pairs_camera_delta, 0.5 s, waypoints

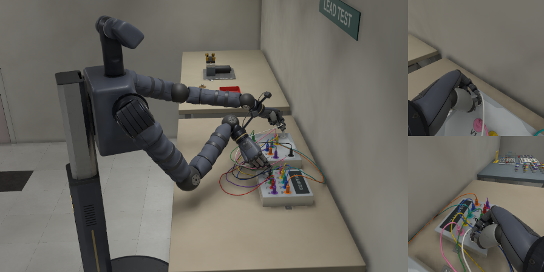R 256 113 1884, 64 66 40, 12 43 -90, 0, tips 15 39 123, 16 54 124, 6 44 72, -10 40 63, -21 39 57. L 367 -38 2192, 54 84 1, -56 37 -74, 0, tips 15 -39 124, 17 -56 124, 6 -43 72, -10 -40 64, -21 -39 58. Base. Camera 1008, -2 -90 -43

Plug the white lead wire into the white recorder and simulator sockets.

R: position x=+2 y=+10 z=+5 grip=+1 thumb thumb_x=+2 thumb_y=+15 thumb_z=-6 index index_x=+3 index_y=-15 index_z=-6 middle middle_x=+0 middle_y=+0 middle_z=-5 ring ring_x=+0 ring_y=+0 ring_z=-4 little little_x=+0 little_y=+1 little_z=-4 | L: position x=+0 y=+11 z=+7 grip=+1 thumb thumb_x=+2 thumb_y=-16 thumb_z=-6 index index_x=+2 index_y=+14 index_z=-5 middle middle_x=+0 middle_y=+0 middle_z=-6 ring ring_x=+0 ring_y=+0 ring_z=-5 little little_x=+1 little_y=-1 little_z=-4 | base forward=+0 left=+0 turn_left=+0.0
